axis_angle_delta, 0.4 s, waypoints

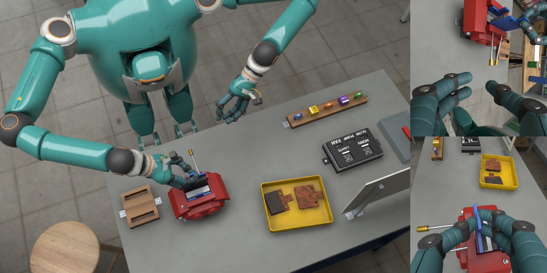R 515 6 1027, 15 72 -68, 99 -10 12, 0, tips 0 -8 144, 12 7 146, -12 7 146. L 370 162 1036, 26 -64 -72, 1 -74 67, 18, tips 0 18 145, 12 -17 146, -12 -17 147. Base. Camera 964 -56 2128, -45 11 -89, 33 94 -5

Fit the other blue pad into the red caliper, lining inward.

right position: -0.4 -0.1 -0.8; rotation: 0.19 0.70 0.69 0.7; thumb: 0.0 3.1 -2.1; index: 0.0 -2.7 -1.6; middle: 0.0 -2.7 -1.6
left position: 0.0 0.0 0.0; rotation: -0.29 -0.71 0.64 0.6; gripper: 1.9; thumb: 0.0 0.0 0.1; index: 0.0 -0.1 0.0; middle: 0.0 0.0 0.0
base: 0.0 0.0 0.0
